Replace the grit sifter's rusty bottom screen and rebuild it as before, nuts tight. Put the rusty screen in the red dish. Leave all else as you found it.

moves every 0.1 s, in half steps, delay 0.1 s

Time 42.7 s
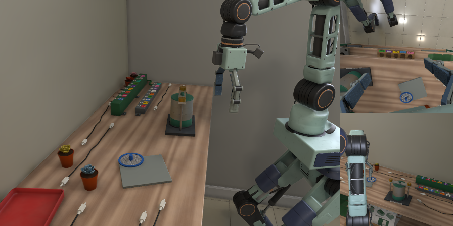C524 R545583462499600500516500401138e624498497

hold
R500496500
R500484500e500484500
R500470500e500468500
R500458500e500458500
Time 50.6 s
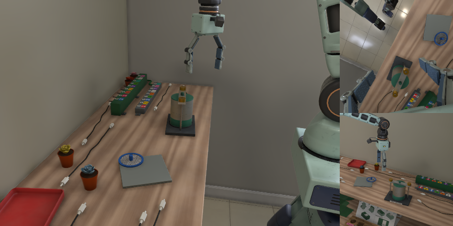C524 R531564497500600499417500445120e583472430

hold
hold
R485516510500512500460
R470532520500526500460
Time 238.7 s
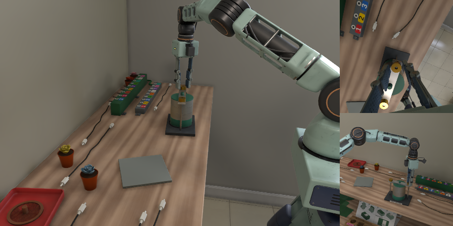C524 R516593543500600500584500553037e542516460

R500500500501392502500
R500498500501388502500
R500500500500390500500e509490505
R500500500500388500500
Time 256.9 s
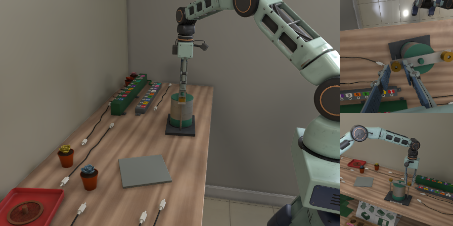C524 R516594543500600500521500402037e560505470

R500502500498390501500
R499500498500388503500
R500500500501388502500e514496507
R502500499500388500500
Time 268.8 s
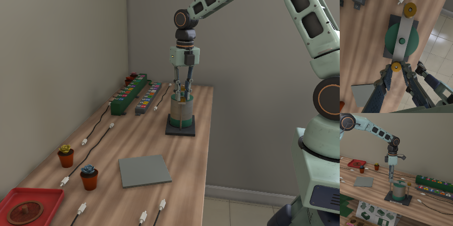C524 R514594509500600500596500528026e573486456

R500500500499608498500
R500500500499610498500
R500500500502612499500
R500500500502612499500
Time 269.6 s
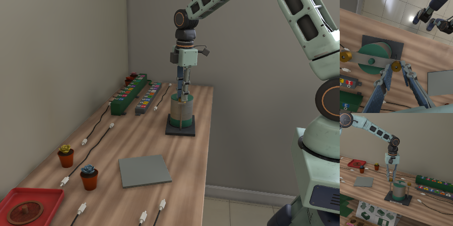C524 R513594509500600500520500402026e565486449

R502500499500612497500
R502500499500614497500
R502500499499612498500
R502500499500612500500
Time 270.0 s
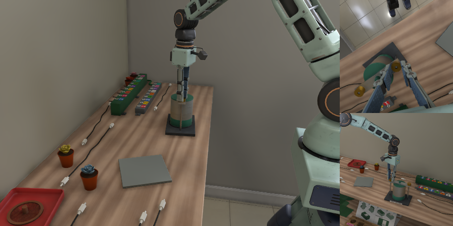C524 R513594509500600500441500419026e560487445

R502500499500612500500
R502500499499612498500
R500500497499612498500
R500500497500614497500
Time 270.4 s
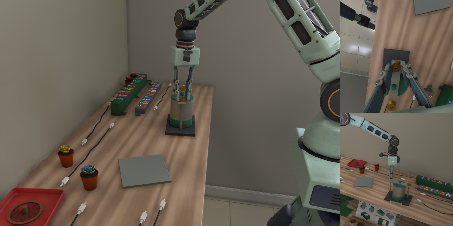C524 R514594509500600500401500490026e556488441

R500500497500612497500
R500500500499612498500
R501502502500612500500
R501502502502614499500
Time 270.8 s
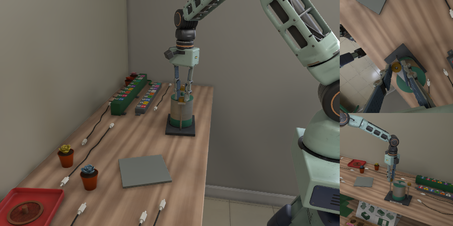C524 R514594509500600500425500566027e551490437

R500502500500616497500e467520476
R500502500499614498500
R500502500500612500500
R501502502502614499500
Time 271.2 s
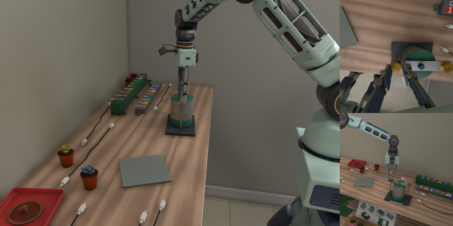C524 R514594509500600500499500600027e545494433

R500502500502614499500
R498500501500604500500
R500500500500568500500
hold
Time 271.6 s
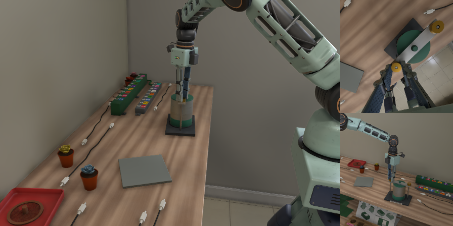C524 R513594509500600500563500578027e540498429

R502500499500506500500
hold
R502500499500508500500
R500500500499530498500
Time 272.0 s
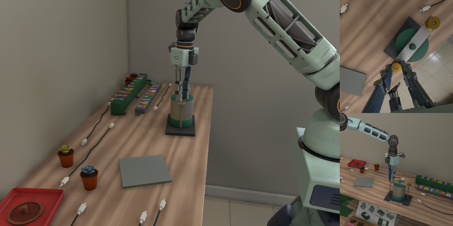C524 R513594509500600500565500576026e540498429

R500500500499550498500e482520491
R500500500500538500500
hold
R500500500500504500500
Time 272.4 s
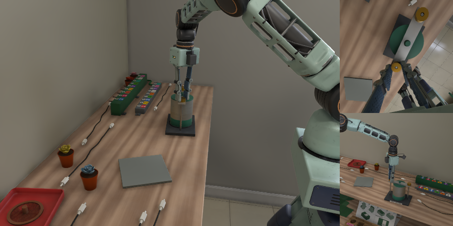C524 R514594509500600500581500559027e538501428

hold
hold
R500500500500500500519
hold
hold
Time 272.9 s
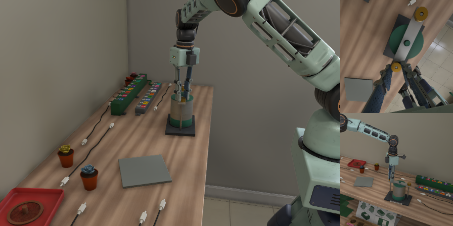C524 R514594509500600500581500559033e538501428

hold
hold
hold
R502468499
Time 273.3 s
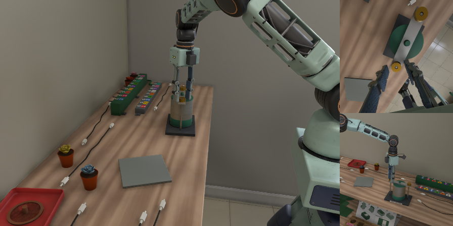C524 R514594509500600500581500558046e538501428

R508436494500500500540
R527426470500500500540
R544434447500500500540
R552450441500500500530
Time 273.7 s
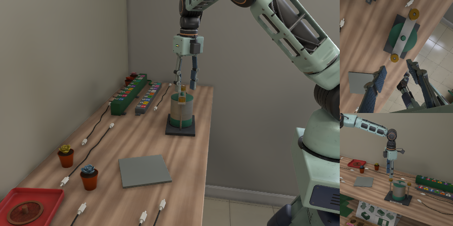C524 R519580503500600500581500558073e545492421

R549466449
R528484471
R508496491
hold
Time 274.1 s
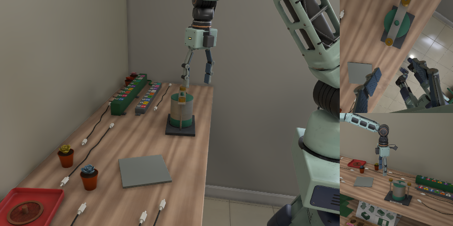C524 R525575496499600500581500558090e552485414

hold
hold
hold
hold
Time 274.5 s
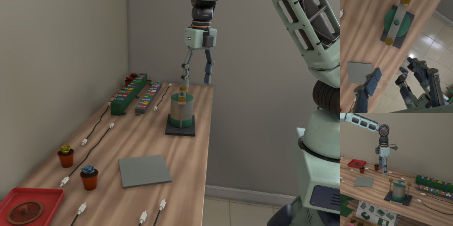C524 R525576496500600500581500558090e552486415

hold
hold
hold
hold
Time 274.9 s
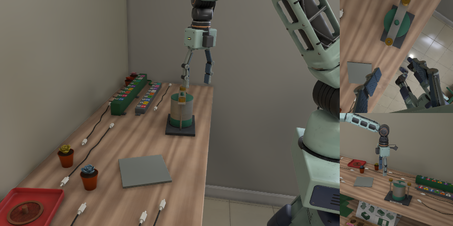C524 R525576496500600500581500558090e552486415

hold
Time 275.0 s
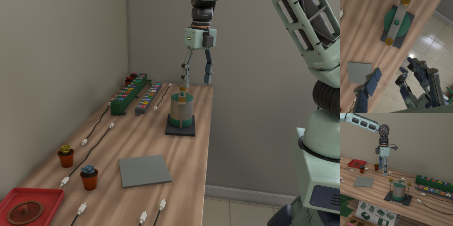C524 R525576496500600500581500558090e552486415

hold
hold
hold
hold
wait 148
done
